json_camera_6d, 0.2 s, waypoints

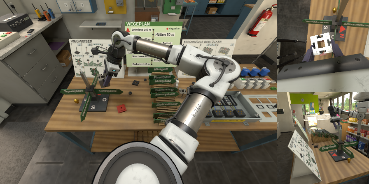R -173 -62 571, -47 68 56, -32 -72 61, 48. Base. Camera 1463, 0 -65 -76
{"arm": {"position": [-0.173, -0.062, 0.571], "rotation": [-0.823, -0.110, -0.557, -0.317, -0.725, 0.612], "gripper": 0.048}, "base": [0.000, 0.000, 0.000]}

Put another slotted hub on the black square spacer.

{"arm": {"position": [-0.230, -0.128, 0.545], "rotation": [-0.866, -0.289, -0.408, -0.044, -0.769, 0.637], "gripper": 0.037}, "base": [0.000, 0.000, 0.000]}
